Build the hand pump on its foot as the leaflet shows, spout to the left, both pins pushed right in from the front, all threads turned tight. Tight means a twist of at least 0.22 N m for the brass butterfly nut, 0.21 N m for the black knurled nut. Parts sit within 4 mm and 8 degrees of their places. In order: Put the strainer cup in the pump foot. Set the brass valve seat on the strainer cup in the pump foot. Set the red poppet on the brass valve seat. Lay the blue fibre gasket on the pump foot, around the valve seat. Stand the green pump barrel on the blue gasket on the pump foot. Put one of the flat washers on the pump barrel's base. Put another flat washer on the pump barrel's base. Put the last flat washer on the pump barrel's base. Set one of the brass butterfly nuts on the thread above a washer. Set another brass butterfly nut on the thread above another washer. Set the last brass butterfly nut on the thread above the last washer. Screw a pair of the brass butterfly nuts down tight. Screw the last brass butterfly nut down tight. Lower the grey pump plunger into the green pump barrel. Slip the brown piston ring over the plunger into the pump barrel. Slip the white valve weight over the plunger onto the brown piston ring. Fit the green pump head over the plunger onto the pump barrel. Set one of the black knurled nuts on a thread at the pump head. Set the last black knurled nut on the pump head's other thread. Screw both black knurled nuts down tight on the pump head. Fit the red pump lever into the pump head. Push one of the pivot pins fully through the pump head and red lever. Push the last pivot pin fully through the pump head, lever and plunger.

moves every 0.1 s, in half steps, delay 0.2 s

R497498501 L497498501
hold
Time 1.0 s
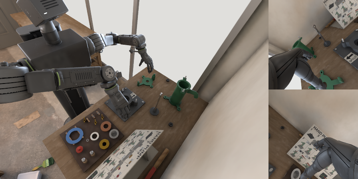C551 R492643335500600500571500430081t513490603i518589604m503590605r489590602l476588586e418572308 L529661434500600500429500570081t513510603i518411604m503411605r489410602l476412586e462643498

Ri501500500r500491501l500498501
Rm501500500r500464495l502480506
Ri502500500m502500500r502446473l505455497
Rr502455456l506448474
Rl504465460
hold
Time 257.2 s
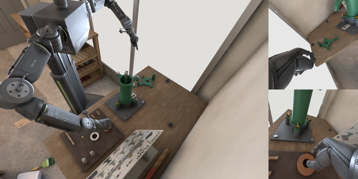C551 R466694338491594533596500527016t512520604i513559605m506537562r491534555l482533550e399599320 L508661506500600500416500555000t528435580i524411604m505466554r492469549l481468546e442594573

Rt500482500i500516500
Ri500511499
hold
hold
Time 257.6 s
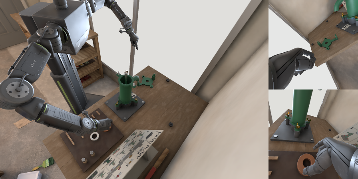C551 R466694338491594533596500527048t512498605i512581605m506537562r491534555l482533550e399599320 L508661506500600500416500555000t528435580i524411604m505466554r492469549l481468546e442594573

hold
hold
R497514501
R499532502
R499544502
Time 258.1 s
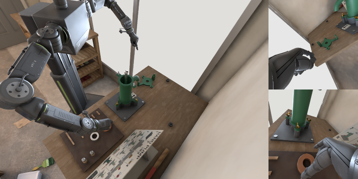C551 R466694338491594533596500527055t512492604i513583606m506537562r491534555l482533550e399599320 L508661506500600500416500555000t528435580i524411604m505466554r492469549l481468546e442594573

R497546501
R497544501
R497540501
R497532501
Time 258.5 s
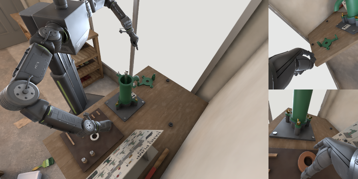C551 R466699338491594533596500527055t512493604i513583606m506537562r491534555l482533550e402603320 L508661506500600500416500555000t528435580i524411604m505466554r492469549l481468546e442594573

hold
hold
hold
hold
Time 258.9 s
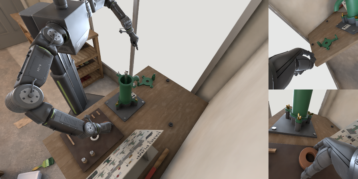C551 R466706338491594533596500527055t512493604i513583606m506537562r491534555l482533550e403608321 L508661506500600500416500555000t528435580i524411604m505466554r492469549l481468546e442594573

Rt500504500i500500499
Rt500506500i500498499
Ri500498499
Rt500505500i500500499
Rt500503501i500504499
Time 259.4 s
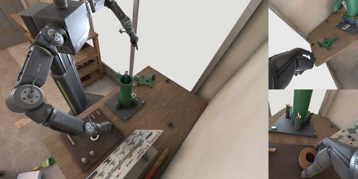C551 R466706338491594533596500527050t512496605i513580606m506537562r491534555l482533550e403608321 L508661506500600500416500555000t528435580i524411604m505466554r492469549l481468546e442594573

Rt501508501i500499500m500500499r500500499l500500499
Rt501512501i500494501m500500497r500500497l501500498
Rt500512501i500491501
Rm500500497l501501498
Rt500512501m500500497r500500498l501500498
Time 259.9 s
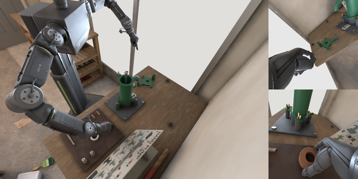C551 R466706338491594533596500527046t513499605i513579607m506537562r491534555l482533550e403608321 L508661506500600500416500555000t528435580i524411604m505466554r492469549l481468546e442594573

Rr500500498
R497500501m500500497r500500498l500500498
hold
Rm500500498r500500498l500500498
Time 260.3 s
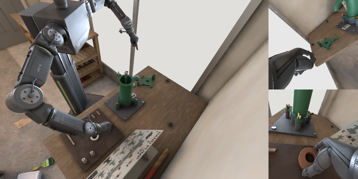C551 R466706338491594533596500527046t512499605i512577607m506537558r492534552l483533547e403608321 L508661506500600500416500555000t528435580i524411604m505466554r492469549l481468546e442594573

Rm500500498r500500498l500501498
R499486502
R499466502
R504438509500502500500m500501498r500501499l500501499
R509414517500504500500
R514394529500506500500
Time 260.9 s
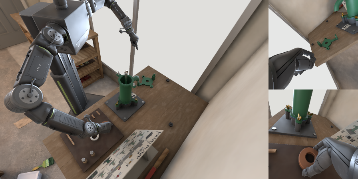C551 R466704338491594533596500527046t512499605i512577607m506537554r492534549l482534544e402607321 L508661506500600500416500555000t528435580i524411604m505466554r492469549l481468546e442594573

R518382533500506500500
R520376537500506500500r500501499
R520374537500506500500
R519374539500508500500
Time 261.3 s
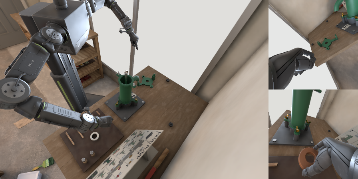C551 R468691341492594533597500525046t512499605i512577607m506538552r492535548l482535543e395598320 L508661506500600500416500555000t528435580i524411604m505466554r492469549l481468546e442594573

R519376539502508501500
R521376540502508501500
R522376538502506501500
R522374538500506500500
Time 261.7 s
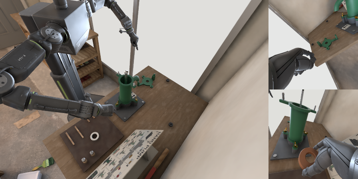C551 R472668348493594533598500520046t512499605i512577607m506538552r492536547l482535543e388591320 L508661506500600500416500555000t528435580i524411604m505466554r492469549l481468546e442594573

R519374539501506498500
R519374539501508498500
R521376540503508499500
R525382549502508501500
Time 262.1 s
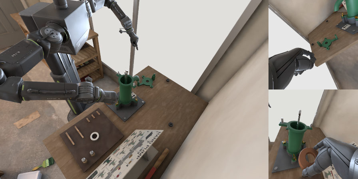C551 R475649354494594533598501517046t512499605i512577607m506538552r492536547l482535543e385587321 L508661506500600500416500555000t528435580i524411604m505466554r492469549l481468546e442594573

R532392560502508501500
R541412577500508500500
R551436592501508498500
R558462603501508498500
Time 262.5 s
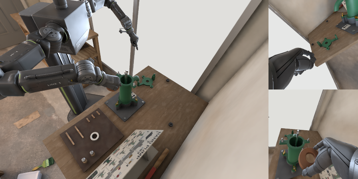C551 R479629361495594533599501513046t512499605i512577607m506538552r492536547l482535543e388588320 L508661506500600500416500555000t528435580i524411604m505466554r492469549l481468546e442594573

R562482609
R554504598501506498500
R540528574
R522534545
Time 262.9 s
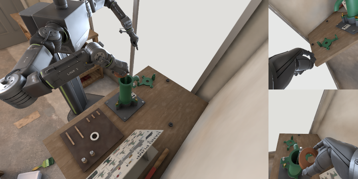C551 R490619378497594533600501508046t512499605i512577607m506538552r492536547l482535543e408596320 L508661506500600500416500555000t528435580i524411604m505466554r492469549l481468546e442594573

hold
R499510506
hold
hold
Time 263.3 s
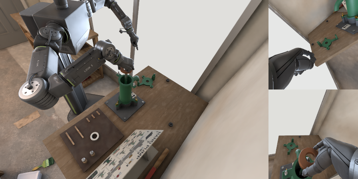C551 R496623388498594534600500506046t512499605i512577607m506538552r492536547l482535543e419601322 L508662506500600500416500555000t528435580i524411604m505466554r492469549l481468546e442594573

hold
hold
hold
hold
R497498498
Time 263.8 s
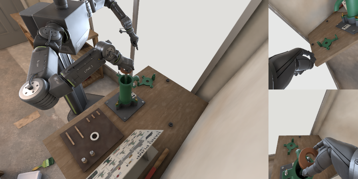C551 R496623388498594534600500506046t512499605i512577607m506538552r492536547l482535543e419602322 L508661506500600500416500555000t528435580i524411604m505466554r492469549l481468546e442594573

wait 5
R498510499
R498526499
R498550499
R497568501
